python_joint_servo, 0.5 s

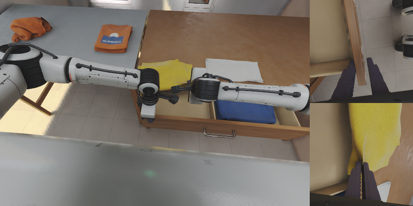R joints 68 35 -98 109 22 -73 0, 543 -119 172, 67 0 -74, 74 1 67, 4. L joints 72 21 -102 100 69 -76 -6, 382 50 106, 0 1 -100, -100 0 0, 26. Torso joints 374. Base. Head 6 60. Camera 137 6 670, 50 5 -87, 10 -100 0
right.servo_j([1.184, 0.605, -1.716, 1.905, 0.382, -1.268, 0.002])
right.gripper.move(0.004)
left.servo_j([1.251, 0.364, -1.775, 1.747, 1.207, -1.329, -0.110])
left.gripper.move(0.026)
torso.move(0.374)
base.move(0.000, 0.000, 0.000)
head.move(0.098, 1.050)

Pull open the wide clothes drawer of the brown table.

right.servo_j([1.202, 0.570, -1.691, 1.772, 0.429, -1.186, -0.067])
right.gripper.move(0.000)
left.servo_j([1.250, 0.368, -1.777, 1.756, 1.204, -1.329, -0.105])
base.move(-0.035, 0.000, 0.000)
